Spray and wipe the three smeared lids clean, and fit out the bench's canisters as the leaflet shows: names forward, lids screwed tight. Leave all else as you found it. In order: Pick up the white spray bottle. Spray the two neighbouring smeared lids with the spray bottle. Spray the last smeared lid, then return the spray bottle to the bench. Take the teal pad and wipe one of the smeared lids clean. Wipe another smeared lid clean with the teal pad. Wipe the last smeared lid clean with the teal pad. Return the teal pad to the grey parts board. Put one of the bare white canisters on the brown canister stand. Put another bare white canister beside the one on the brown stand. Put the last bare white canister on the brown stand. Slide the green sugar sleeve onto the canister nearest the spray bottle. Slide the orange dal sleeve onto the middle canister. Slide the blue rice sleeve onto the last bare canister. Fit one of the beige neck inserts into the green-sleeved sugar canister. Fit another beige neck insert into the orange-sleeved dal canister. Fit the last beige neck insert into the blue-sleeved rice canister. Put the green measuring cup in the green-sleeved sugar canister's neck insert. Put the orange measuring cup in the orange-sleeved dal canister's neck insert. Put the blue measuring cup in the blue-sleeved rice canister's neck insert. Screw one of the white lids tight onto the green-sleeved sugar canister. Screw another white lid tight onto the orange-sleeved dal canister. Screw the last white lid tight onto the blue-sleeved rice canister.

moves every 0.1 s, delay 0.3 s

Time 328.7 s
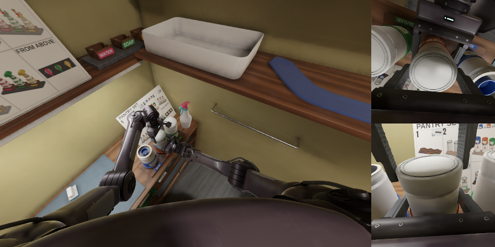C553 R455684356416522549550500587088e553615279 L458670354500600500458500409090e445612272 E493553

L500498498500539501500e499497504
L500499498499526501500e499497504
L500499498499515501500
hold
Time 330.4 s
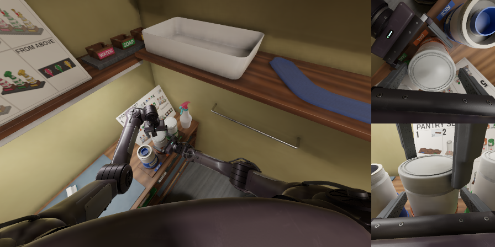C553 R458684355416522549550500587108e557616277 L458669354500600500401500487104e444609275 E493553

R520494487498506498500 L471486522500486500500
R518495489498507497500 L458491519500482500500
R520497487498507497500 L451495509500481500500
R523497487499508497500 L451500496500481500500
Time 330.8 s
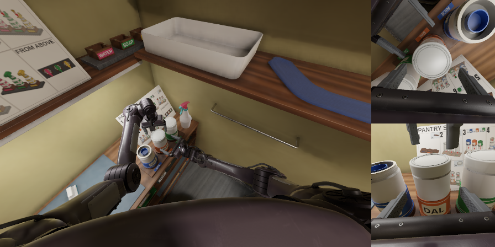C552 R470680347417524550552500585108e574616273 L455660358500600500402500481104e448608277 E493553

R523497486499508497500 L454503486501481501500
R524497486498508498500 L456506478501481501500
R524498487497508498500 L458509474500481500500
R523498488497508498500 L460511471500481500500
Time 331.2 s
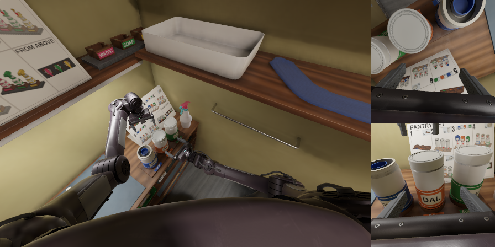C553 R480679342425529559561500579108e585616264 L436658362501600499411500455108e440605279 E493553

R523498489498508497500 L462512469500481501500
R524499488498507497500 L464513466500481500500
R524499487498507498500 L466513465500482500500
R524498488497508498500 L468513464500482501500
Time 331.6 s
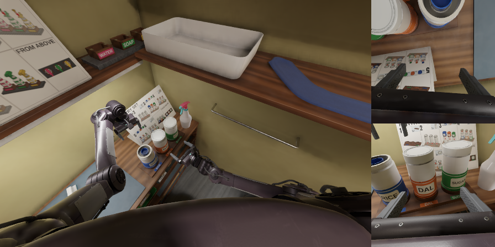C552 R490678337433534566571501571108e592614258 L417662353501600500428500431108e436611272 E493553

R524498489497508498500 L469514463499481501500
R524498489498508498500e512493492 L469515462499481500500
R524498488497508498500 L470515462500481500500
R524498488497508498500 L472515461500481500500
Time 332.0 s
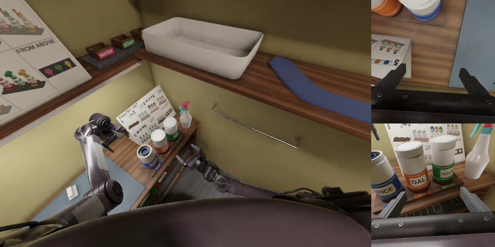C552 R501677332443540572578500562108e599611251 L401668338500600500451500413108e434617261 E493553

R525498489497508498500 L472515460500481500500
R525498489497508498500 L473515460500481500500
R525498489497508498500 L473515460500482501500
R525498490497508498500 L474515459500482501500
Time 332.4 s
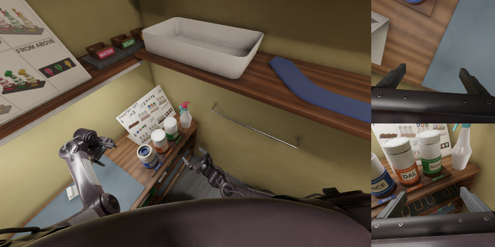C552 R512676327453545576585500552108e604608247 L388675321501600500478500402108e433621251 E493553

R526498491497508499500 L475516459500481500500
R526497490497507499500 L476516459500481500500
R526498490497507498500 L476516459500481500500
R526497491497508499500 L476516458500481500500
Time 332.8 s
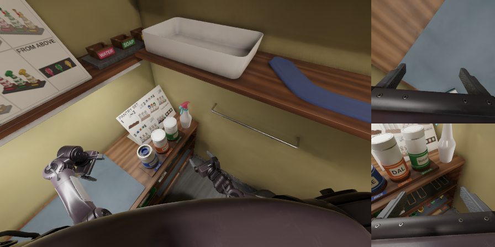C552 R523676323464550579591500542108e609604243 L376682304500600500507500400108e432623241 E493553

R526497492497508499500 L477516458499481501500
R526497493497508499500 L477516458499481501500
R526496493496508499500 L478516458500481500500
R527496495496508499500 L478516458500482500500e497498488
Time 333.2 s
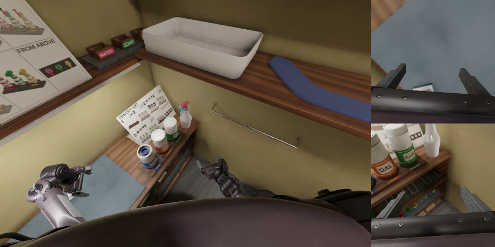C552 R534675319474555580595500531108e613599240 L364690286501600500536500407108e430624233 E493553

R526496496497508499500 L479516458500482501500
R523496498497507499500e508488504 L482515463500484501500
R519495500498505500500 L486512469500487500500
R511497501499503500500 L493506482500492500500
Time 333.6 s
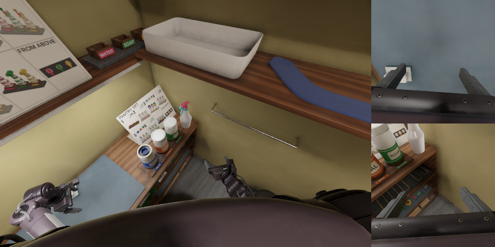C552 R546673317484559579598500519108e618594239 L354697268501600500561499421108e428623227 E493553

L498501494
hold
hold
hold
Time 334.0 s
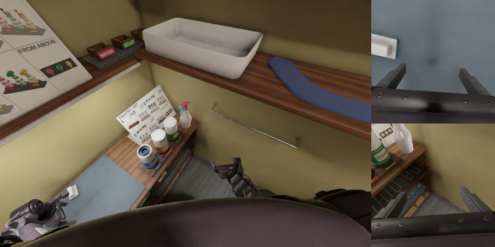C552 R554672317491562578599500512108e621589240 L348703256501600500575500434108e425623224 E493553

hold
R501500498
L501500500
hold
L501499499
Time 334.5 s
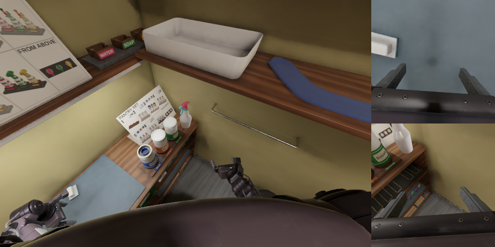C552 R553672316491562578599500511108e620589240 L348703255500600500575500434108e425623224 E493553

L501499499
hold
B497503503
B491513512
B482526525
